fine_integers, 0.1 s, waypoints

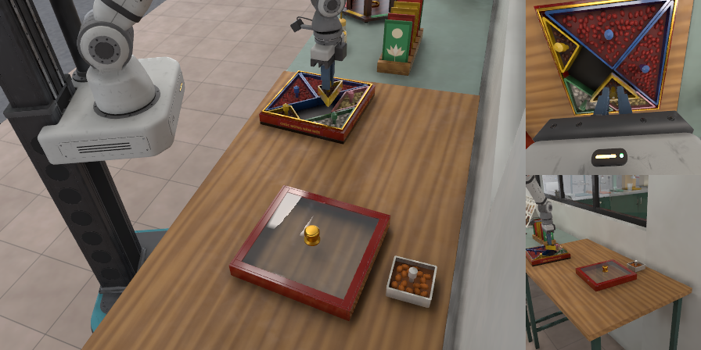R 566 87 93, 0 1 -100, 49 87 1, 14. Camera 442 -987 741, -5 75 -66, 100 -1 -9
56560,8685,9266,-7959,-30388,-116,1390

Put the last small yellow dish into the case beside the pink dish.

56558,8620,8513,-7968,-30466,-99,87
